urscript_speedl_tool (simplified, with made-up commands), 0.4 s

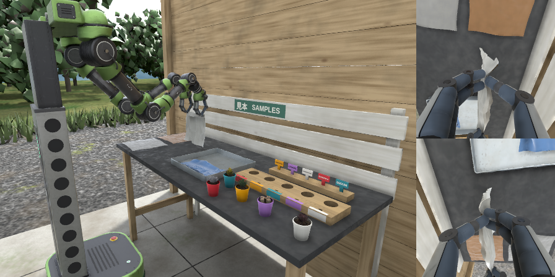R -45 273 1684, 7 100 5, -80 9 -59, 0, tips 0 -3 140, 12 5 144, -12 5 144. L -145 273 1818, 7 100 5, 80 -8 59, 0, tips 0 7 142, 12 -9 144, -12 -8 144. Base. Camera 1320, 0 25 97, 100 1 0

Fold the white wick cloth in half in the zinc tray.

right: speedl(in_tool([0.000, -0.021, 0.003, 0.01, -0.01, 0.00]), a=5)
right: rq_move(255)
right: set_thumb([0.000, 0.000, 0.000])
right: set_index([0.000, 0.000, 0.000])
right: set_middle([0.000, 0.000, 0.000])
left: speedl(in_tool([0.000, 0.021, 0.003, -0.01, 0.00, 0.00]), a=5)
left: rq_move(255)
left: set_thumb([0.000, 0.000, 0.000])
left: set_index([0.000, 0.000, 0.000])
left: set_middle([0.000, 0.000, 0.000])
set_base([0.000, 0.000, 0.000])
